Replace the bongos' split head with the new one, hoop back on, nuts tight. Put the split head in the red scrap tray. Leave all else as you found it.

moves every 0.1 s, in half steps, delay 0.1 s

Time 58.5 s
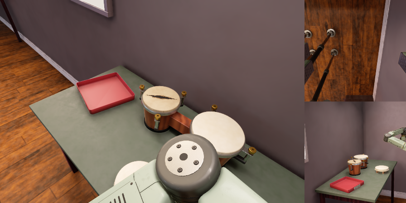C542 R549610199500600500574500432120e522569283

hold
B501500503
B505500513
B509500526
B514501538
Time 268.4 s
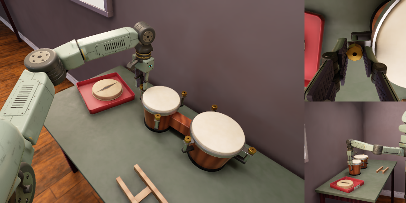C542 R498631420500600500567500426024e423584372

R499500502500504500500
hold
R501500503500498500510
R501500503500494500506
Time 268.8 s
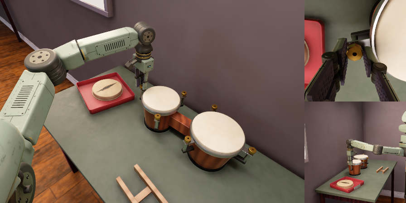C542 R498631420500600500563500422024e423584372

R500500500500482500500
R501500498500444500500
R500498500500406500500
R500500500500384500500
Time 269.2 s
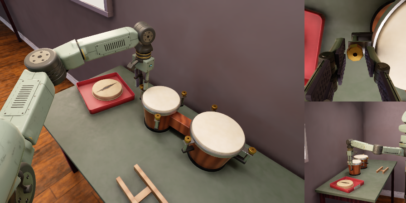C542 R498631420500600500581500442030e423583372

R500500500500380500500
R500500500500382500500
R500498500500380500500
R500500500500382500500
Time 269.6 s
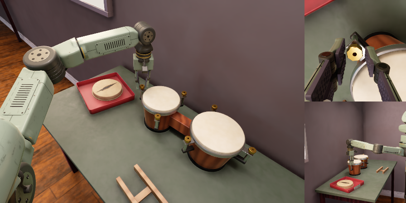C542 R498631420500600500597500522030e423581372

R500500500500382500500
R500500500500382500500
R500500500500392500490
R500500500500434500500
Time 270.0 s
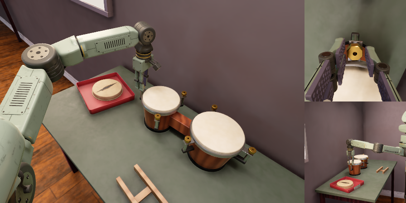C542 R498631420500600500548500588030e423579371

R500500500500488500500
R500500500500550500500
R500500500500594500500
R500500500500614500494
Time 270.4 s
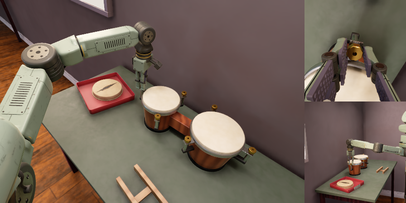C542 R498631420500600500552500585024e423579371

R500500500500620500500
R500500500500618500500
R500500500500620500500
R500500500500618500500
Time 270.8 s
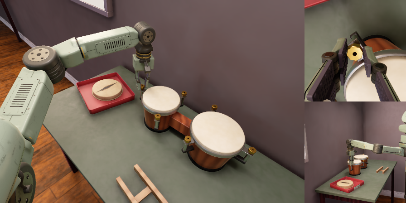C542 R498631420500600500599500516023e423581372

R499500502500616500500
R499500502500618500500
R499500502500612500510
R501500503500568500506
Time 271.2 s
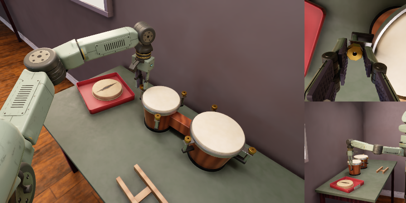C542 R498631420500600500578500437023e423583372

R502500501500510500500
R501500498500448500500
R498500499500406500500
R500500500500386500500
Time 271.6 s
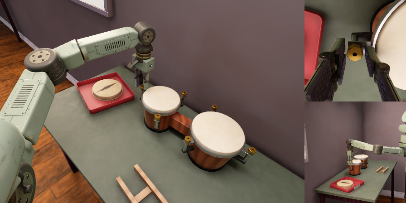C542 R498631420500600500581500441030e423583372

R500500500500380500500
R500500500500380500500
R500500500500382500500
R500500500500380500500
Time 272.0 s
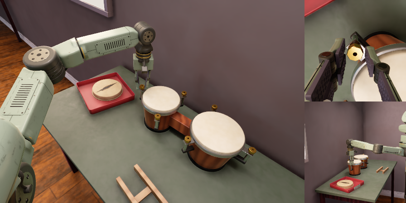C542 R498631420500600500597500523030e423581372

R500500500500382500500
R500500500500380500500
R500500500500392500490
R500500500500434500500
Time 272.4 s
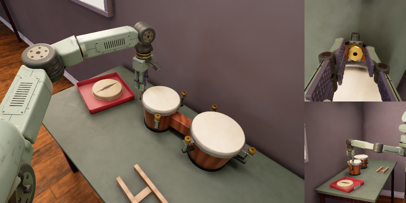C542 R498631420500600500548500588030e423579371

R500498500500490500500
R500500500500550500500
R500500500500594500500
R500500500500614500493
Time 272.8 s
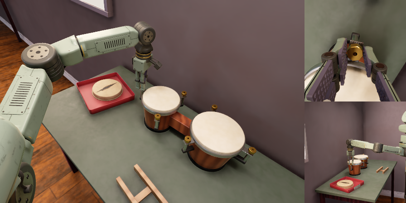C542 R498631420500600500553500585024e423579371

R500500500500618500504
R500500500500618500500
R500500500500618500500
R500500500500620500500
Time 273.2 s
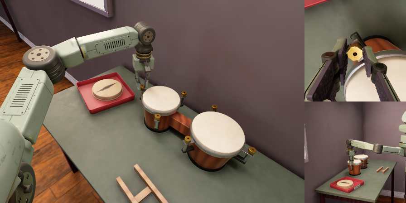C542 R498631420499600500599500517024e423581372

R500500500500618500500
R500500500498618499500
R500500500498612499500
R500500500500572500500
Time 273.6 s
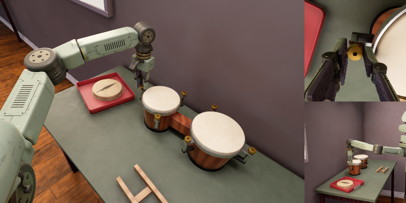C542 R498631420499600500578500437024e423583372

R500500500501528498500
hold
hold
R502500501500494500510
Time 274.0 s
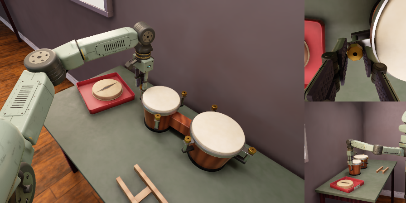C542 R498631420500600500563500422024e422584372

R502500501500482500506
R500500500500444500500
R500500500500406500500
R500500500500386500500
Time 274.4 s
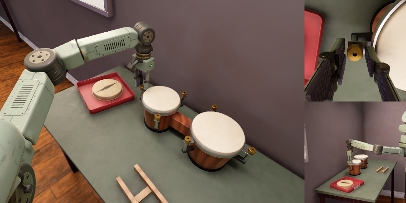C542 R498631420500600500581500442030e423583372

R500500500500382500500
R500500500500380500500
R500498500500382500500
R500500500500384500500
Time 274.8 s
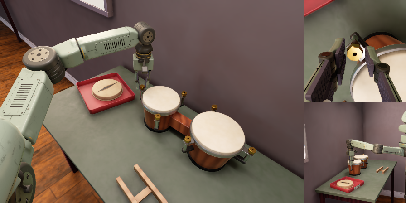C542 R498631420500600500597500523030e423581372

R500500500500382500500
R500500500498382499500
R500500500500388500490
R500500500500434500500
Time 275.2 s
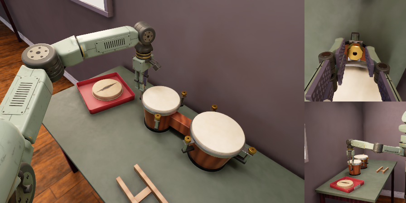C542 R498631420500600500548500588030e423579371

R500498500500490500500
R498500499500552500500
R498500499500594500500
R500500500500616500493
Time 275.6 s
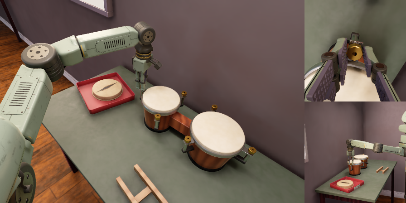C542 R498631420500600500553500585024e423579371

R500500500500618500504
R500500500500618500500
R500500500500618500500
R499500502500620500500
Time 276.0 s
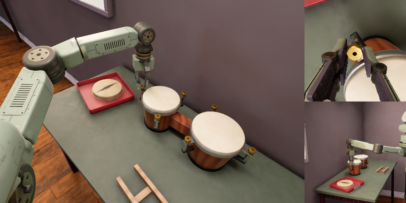C542 R498631420500600500598500517024e423581372

R499500502500620500500
R499500502500618500500
R499500502500612500500
R501500503500572500500
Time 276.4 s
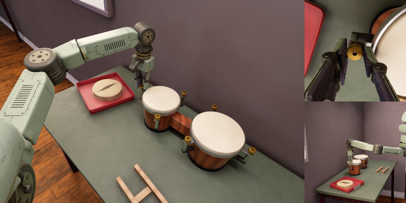C542 R498631420500600500578500437024e423583372

R501500503501528498500
hold
hold
R500500500500500500500
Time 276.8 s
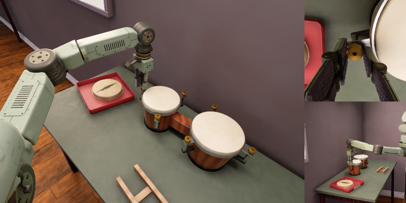C542 R498631420500600500562500422024e422584372

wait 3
R502500501500494500510
R501500503500482500506
R501500503500448500500
R500500500500416500500
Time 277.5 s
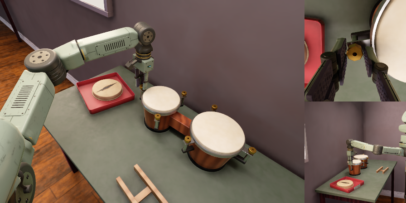C542 R498631420500600500566500425029e423584372

R501498498500402500500
R500500500500400500500
R500500500500400500500
R500500500500398500500
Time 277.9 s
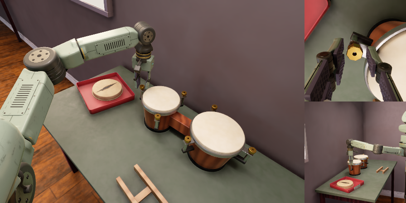C542 R498631420500600500598500481033e423582372

R500498500500398500500
R500500500500398500500
R500500500500396500500
R500500500500402500500
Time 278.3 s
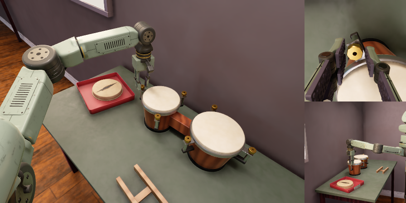C542 R498631420500600500586500551030e423580372

R500500500500438500500
R500500500500476500500
hold
R500500500500500500485
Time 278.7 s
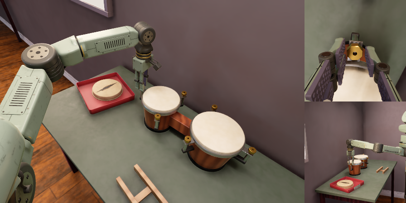C542 R498631420500600500553500585030e423579371

hold
hold
hold
hold
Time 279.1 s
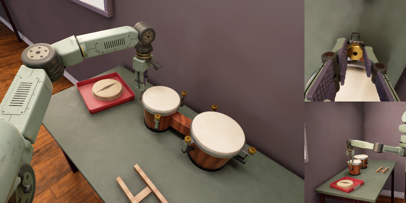C542 R498631420500600500553500585024e423579371

hold
hold
hold
R500500500500508500500
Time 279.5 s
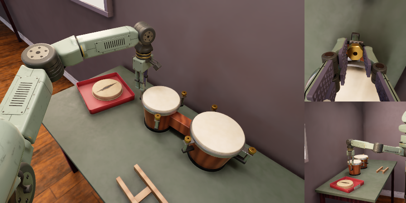C542 R498631420500600500553500585023e423579371

R500500500500542500500
R500500500500578500500
R500500500500596500500
R500500500500602500500
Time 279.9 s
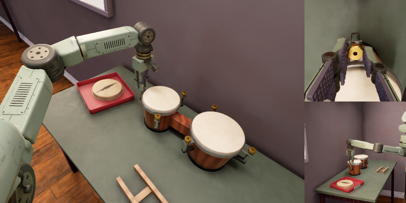C542 R498631420500600500575500567023e423580371

R500500500500604500500
R502500501500600500500
R502500501500582500500
R502500501500566500500
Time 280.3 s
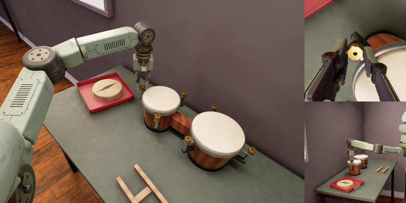C542 R498631420500600500600500500023e423582372

R502500501500556500500
R502500501500554500500
R502500501500556500500
R502500501500552500500
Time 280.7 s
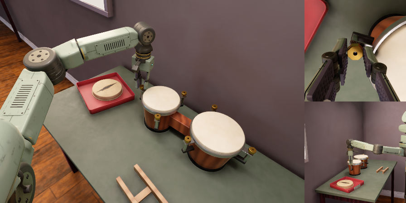C542 R498631420500600500590500457023e422583372

R502500501500534500500
hold
hold
hold
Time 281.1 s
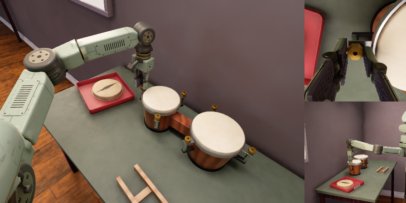C542 R498631420500600500577500436023e422583372

R502500501500500500510
R502500501500500500506
hold
hold
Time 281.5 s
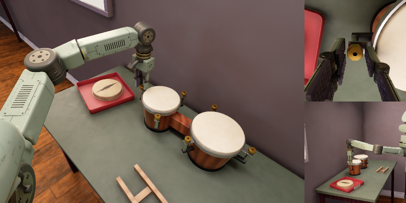C542 R498631420500600500577500436033e423583372

R500500500500496500500
R500500500500490500500
R500500500500470500500
R500500500500438500500
